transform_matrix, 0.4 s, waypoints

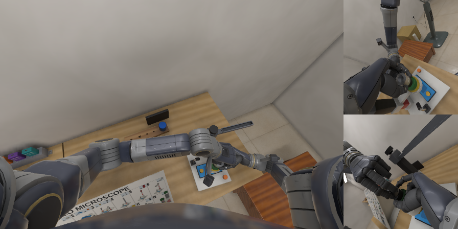R 243 -202 178, -45 89 -7, 89 45 2, 17, tips 16 23 125, 31 66 125, 6 44 70, -10 40 62, -21 39 56. L 238 -198 211, 5 1 -100, 6 100 1, 30, tips 17 -23 125, 24 -69 126, 6 -67 125, -10 -43 56, -22 -42 51. Base. Head 0 60. Camera 97 -2 853, 50 0 -87, 0 -100 0
right matrix: -0.052 0.891 -0.451 0.243 0.051 0.453 0.890 -0.202 0.997 0.023 -0.069 0.178; gripper: 0.017; thumb: 0.016 0.023 0.125; index: 0.031 0.066 0.125; middle: 0.006 0.044 0.070; ring: -0.010 0.040 0.062; little: -0.021 0.039 0.056
left matrix: -0.997 0.061 0.055 0.238 0.062 0.998 0.008 -0.198 -0.054 0.011 -0.998 0.211; gripper: 0.030; thumb: 0.017 -0.023 0.125; index: 0.024 -0.069 0.126; middle: 0.006 -0.067 0.125; ring: -0.010 -0.043 0.056; little: -0.022 -0.042 0.051
base: 0.000 0.000 0.000
head: 0.001 1.052

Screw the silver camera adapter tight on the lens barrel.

right matrix: -0.058 0.891 -0.451 0.245 0.046 0.453 0.890 -0.202 0.997 0.031 -0.068 0.179; gripper: 0.002; thumb: 0.022 0.056 0.112; index: 0.020 0.037 0.113; middle: 0.006 0.044 0.065; ring: -0.010 0.041 0.057; little: -0.021 0.039 0.054
left matrix: -0.579 0.814 0.054 0.241 0.815 0.579 0.006 -0.196 -0.027 0.047 -0.999 0.209; thumb: 0.016 -0.024 0.124; index: 0.024 -0.067 0.126; middle: 0.006 -0.068 0.125
head: 0.002 1.051
